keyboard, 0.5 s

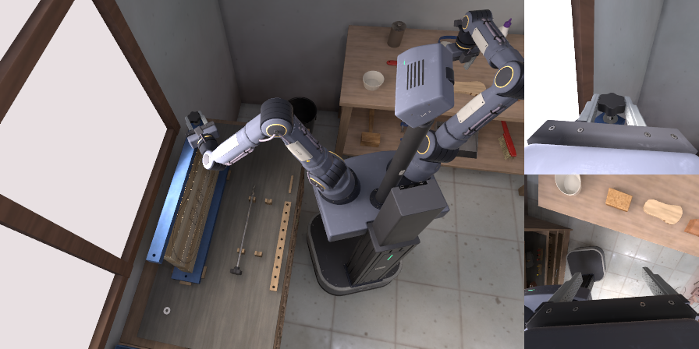R 631 1117 986, 0 100 0, 98 0 19, 110. L -359 1087 804, -43 7 90, 90 -1 43, 44. Base. Camera 1517, -8 89 45, 100 9 0

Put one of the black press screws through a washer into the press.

L> d2 f4 w2 k1 z18
